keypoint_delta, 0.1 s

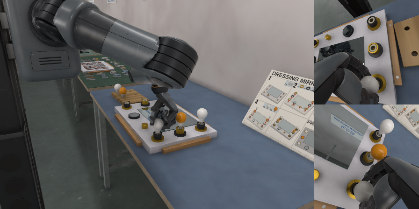R 13 408 844, -38 91 -16, 89 41 19, 34, tips 9 17 123, 25 69 124, 6 67 125, -14 43 56. L 32 404 1266, 29 90 32, 44 -42 79, 35, tips 21 -19 124, 26 -72 124, 6 -70 125, -13 -42 57. Base. Camera 507, 0 36 93, 100 -1 0

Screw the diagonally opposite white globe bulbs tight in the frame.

R503499482508508550475493519t514522496i499489497m500490497r500500500 L487501516525508446518493490t495480496i499509498m500509497r500499499 B500500500
